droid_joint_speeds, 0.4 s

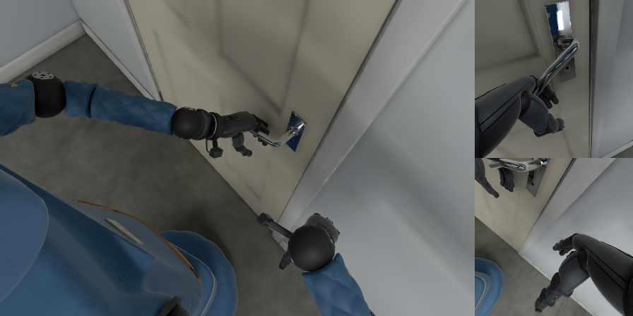R joints 0 69 -24 142 39 -87 70, 283 -320 1036, -31 4 -95, 92 -26 -31, 96, tips 17 -13 122, 29 106 123, 6 107 125, -18 107 121. L joints 49 12 -85 82 17 -38 77, 472 -113 957, -2 -44 -90, -93 34 -15, 32, tips 17 -23 124, 26 -71 125, 6 -71 124, -15 -72 121. Torso joints 541. Camera 119 -252 1833, 32 17 -93, 49 -87 0

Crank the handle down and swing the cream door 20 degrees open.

[-0.01, 0.00, 0.00, 0.01, 0.00, 0.00, 0.00, 0.00, 0.000, 0.000, 0.000, 0.000, 0.000, 0.000, 0.000, 0.000, 0.000, 0.000, 0.000, 0.000, -0.15, 0.07, 0.04, 0.07, -0.05, 0.18, 0.03, 0.67, 0.000, 0.000, 0.000, 0.000, 0.000, 0.000, 0.000, 0.000, 0.000, 0.000, 0.000, 0.000, 0.000]
